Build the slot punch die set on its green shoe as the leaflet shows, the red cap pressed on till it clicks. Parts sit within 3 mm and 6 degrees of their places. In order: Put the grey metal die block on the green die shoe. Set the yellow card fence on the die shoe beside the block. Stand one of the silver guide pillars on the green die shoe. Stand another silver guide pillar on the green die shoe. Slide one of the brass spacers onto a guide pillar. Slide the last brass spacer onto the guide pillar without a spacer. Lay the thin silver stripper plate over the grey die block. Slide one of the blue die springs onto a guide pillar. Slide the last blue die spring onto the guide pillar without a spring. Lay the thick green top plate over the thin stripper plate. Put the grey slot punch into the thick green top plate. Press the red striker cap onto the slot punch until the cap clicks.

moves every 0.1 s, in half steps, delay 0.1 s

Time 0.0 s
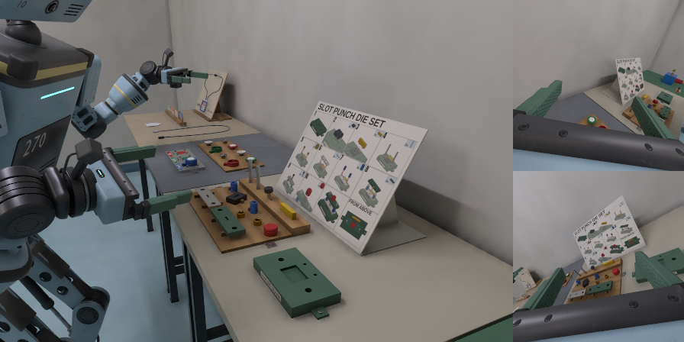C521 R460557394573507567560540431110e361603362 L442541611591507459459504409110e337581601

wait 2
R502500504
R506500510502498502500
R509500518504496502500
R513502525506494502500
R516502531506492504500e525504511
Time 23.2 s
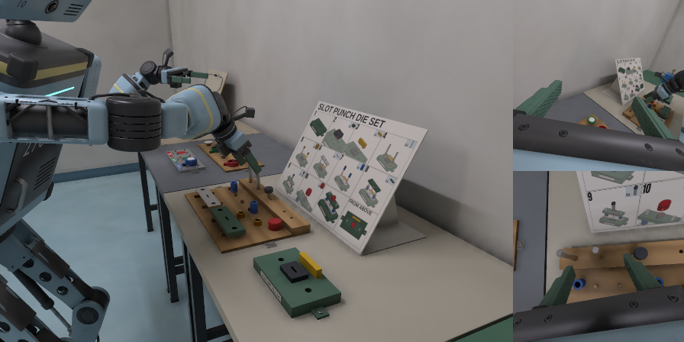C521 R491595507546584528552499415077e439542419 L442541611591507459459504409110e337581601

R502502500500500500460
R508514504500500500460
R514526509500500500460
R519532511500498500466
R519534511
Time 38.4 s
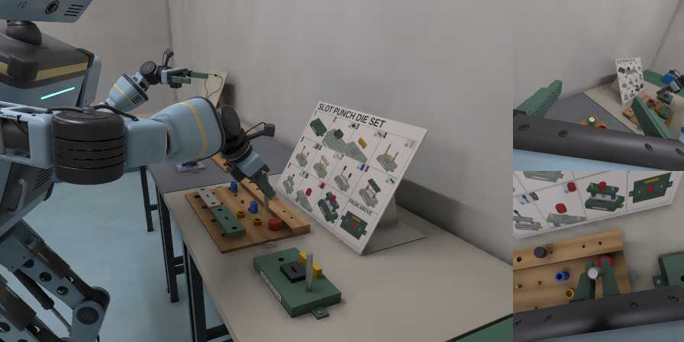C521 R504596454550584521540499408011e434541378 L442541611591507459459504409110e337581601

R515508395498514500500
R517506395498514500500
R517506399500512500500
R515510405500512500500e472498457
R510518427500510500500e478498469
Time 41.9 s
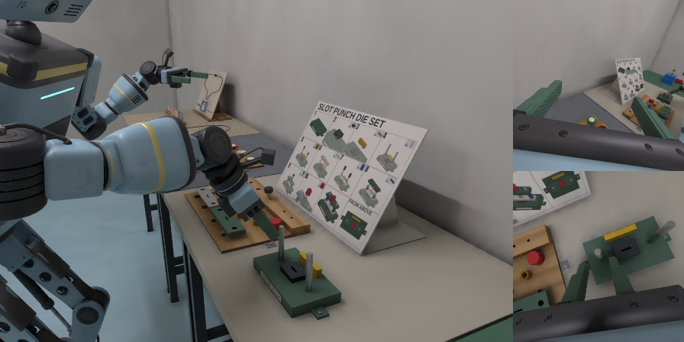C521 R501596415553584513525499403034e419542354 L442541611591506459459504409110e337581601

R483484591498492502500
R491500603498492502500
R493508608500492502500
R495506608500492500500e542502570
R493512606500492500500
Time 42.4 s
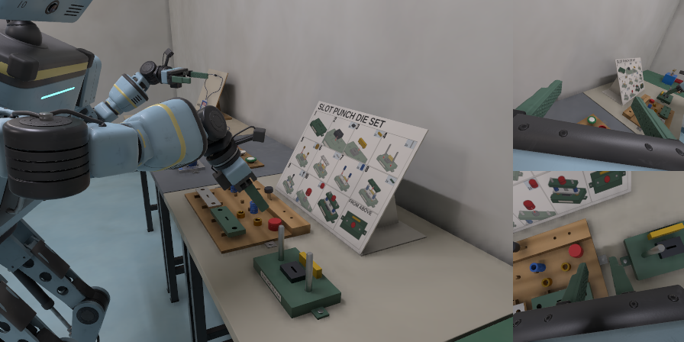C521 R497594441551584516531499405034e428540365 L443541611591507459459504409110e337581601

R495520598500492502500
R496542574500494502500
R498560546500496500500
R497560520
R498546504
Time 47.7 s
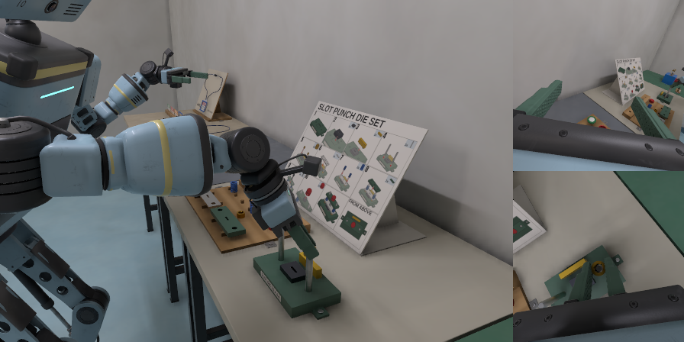C521 R519595390553585501503499400020e421540355 L442541611591507459459504409110e337581601

R500542500
R500546500
R500544500
R498544498
R500540500
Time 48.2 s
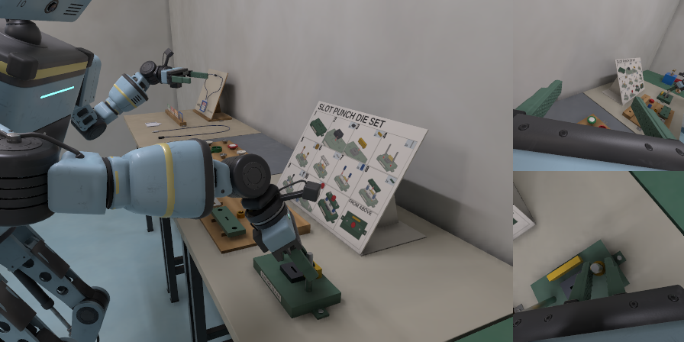C521 R519606390553585501503499400020e421545357 L442541611591507459459504409110e337581601

R500530500
R500518500
hold
hold
hold
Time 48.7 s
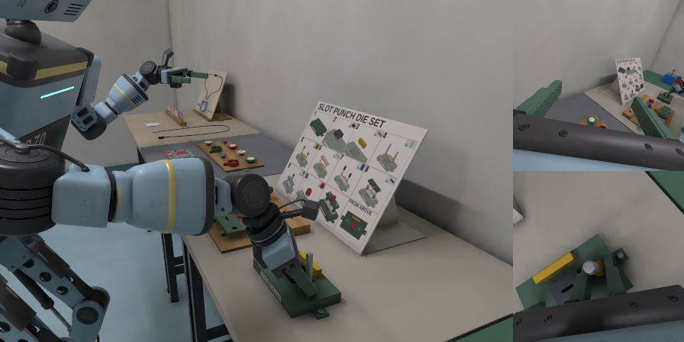C521 R519612390553585501503499400020e421548358 L442541611591507459459504409110e337581601

R500500500500500500510
hold
hold
hold
hold
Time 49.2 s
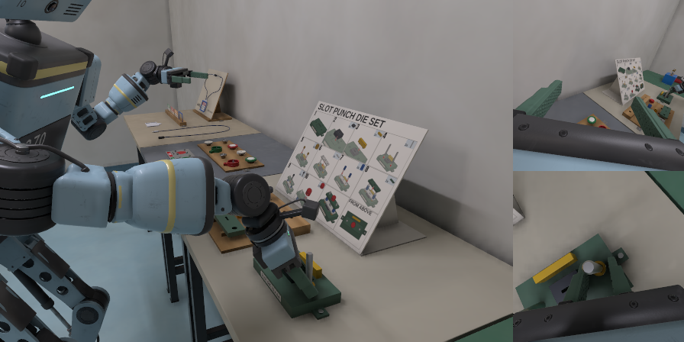C521 R519612390553585501503499400030e421548358 L442541611591507459459504409110e337581601

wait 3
R486478499500500500503
R472456499e482470471
R462436498
R454428500
R451428517500496500500
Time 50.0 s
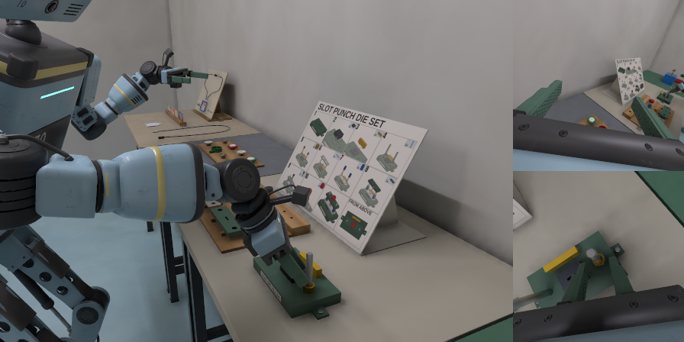C521 R514604390554584501503499400033e418543352 L442541611591507459459504409110e337581601

R452440536500492502500
R459468566500488502500
R467494592500484502500
R471512604500482502500e529504529
R475516603500482500500e532502532
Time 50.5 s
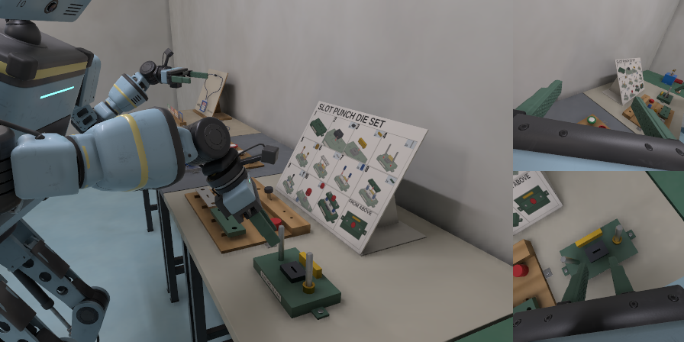C521 R502592403553585506512499401033e415539349 L442541611591506459459504409110e337581601

R477518603500482500500
R477516605500480500500
R475518605500480502500
R475518605500482502500
R475518605500482500500e535508556
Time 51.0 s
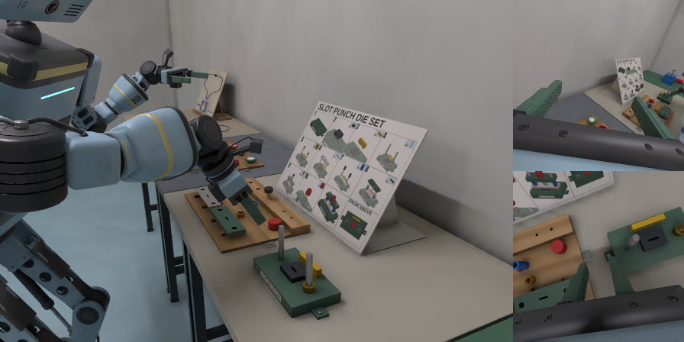C521 R495597431550585515529499404033e424542360 L442541611591507459459504409110e337581601

R475518603500482500500
R475516603500480500500
R473518603500480502500
R475518599500482500500
R478522587500486500500e521510563
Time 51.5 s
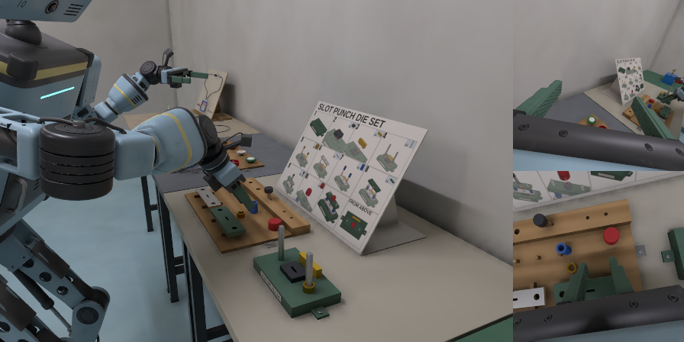C521 R488602460546586523546499411033e433545377 L442541611591507459459504409110e337581601

R487530555500490500500
R495532522
R498524504
hold
hold
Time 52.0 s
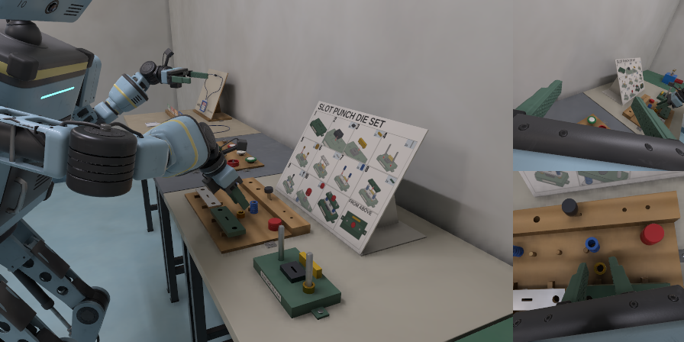C521 R485609472545586526552499415033e436549386 L442541611591507459459504409110e337581601

hold
R500514500500500502503
R500530500
R498536502
R500530502
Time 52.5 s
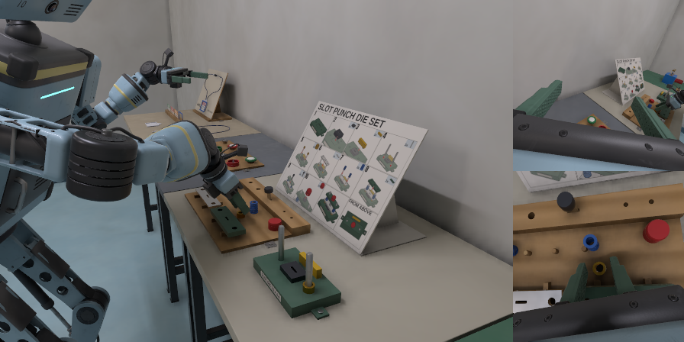C521 R485613472544586526552499415036e436551387 L442541611591507459459504409110e337581601

R500518500
hold
hold
hold
R500498500500500500464
hold
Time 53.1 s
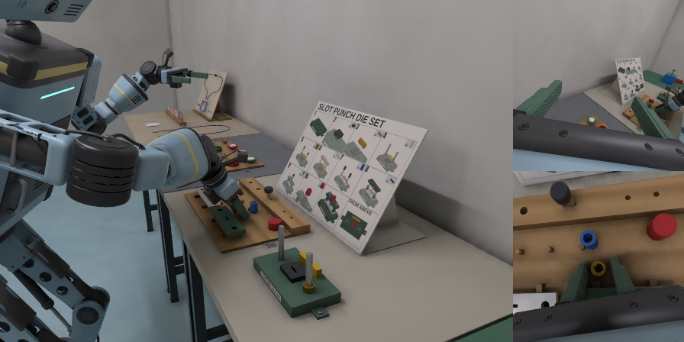C521 R485616473544586526552499415036e435553387 L442541611591507459459504409110e337581601

R500500500
hold
R500490500
R500472500
R505456490
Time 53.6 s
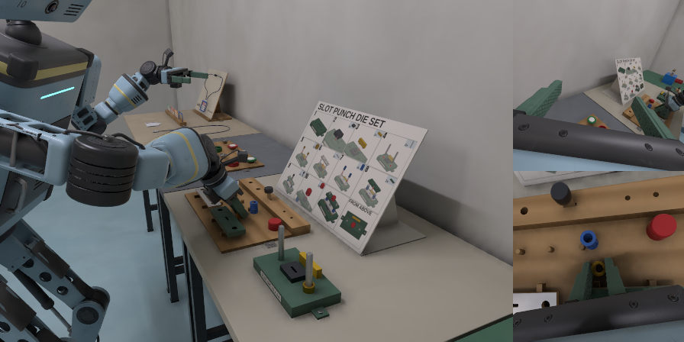C521 R485615473544586526552499415021e435553387 L442541611591507459459504409110e337581601

R511450471500504500500
R521452447500510500500e494466460
R530458422500514500500e487468449
R539464408500516500500e481474443
R539466404500516500500e479478445
